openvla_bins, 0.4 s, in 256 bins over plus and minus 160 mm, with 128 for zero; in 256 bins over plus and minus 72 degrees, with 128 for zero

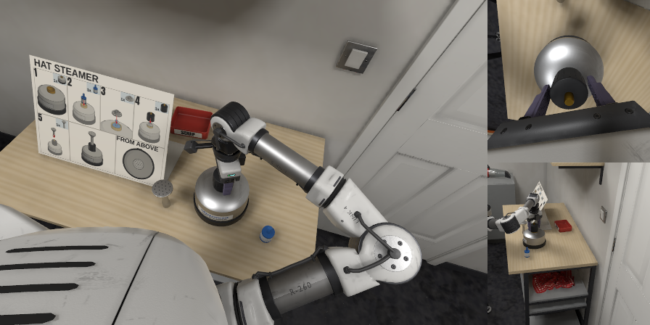R -54 45 721, -12 58 81, -24 -81 54, 69. Base. Camera 1548, 12 -58 -81

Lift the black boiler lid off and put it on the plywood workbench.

128 128 128 128 131 132 97 128 128 128
